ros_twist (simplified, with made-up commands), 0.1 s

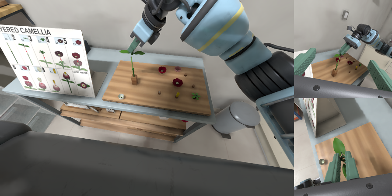R 571 116 226, 13 60 -79, 98 -21 0, 12. L 395 368 367, 64 -77 -7, -76 -64 7, 110. Base. Camera 209 9 448, 53 7 -85, 13 -99 0

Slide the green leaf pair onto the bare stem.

right_twist: {linear: {x: -0.020, y: 0.014, z: -0.013}, angular: {x: 0.00, y: 0.00, z: 0.00}}
right_gripper: {position: 0.010}
left_twist: {linear: {x: 0.000, y: 0.000, z: 0.000}, angular: {x: 0.00, y: 0.00, z: 0.00}}
left_gripper: {position: 0.110}
cmd_vel: {linear: {x: 0.000, y: 0.000}, angular: {z: 0.00}}
